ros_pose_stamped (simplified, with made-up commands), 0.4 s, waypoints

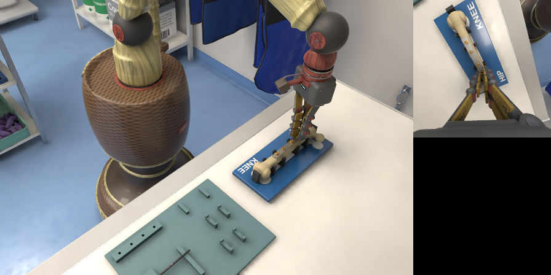R 651 -133 77, 0 0 -100, -75 66 0, 6. Base. Camera 757 -825 730, -34 61 -72, 88 48 0
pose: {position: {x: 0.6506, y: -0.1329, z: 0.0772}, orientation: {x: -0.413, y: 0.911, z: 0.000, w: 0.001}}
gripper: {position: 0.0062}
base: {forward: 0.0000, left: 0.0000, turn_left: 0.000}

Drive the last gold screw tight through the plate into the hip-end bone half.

pose: {position: {x: 0.6531, y: -0.1385, z: 0.0770}, orientation: {x: 0.064, y: 0.998, z: -0.001, w: -0.001}}
gripper: {position: 0.0000}
base: {forward: -0.0002, left: 0.0000, turn_left: 0.000}
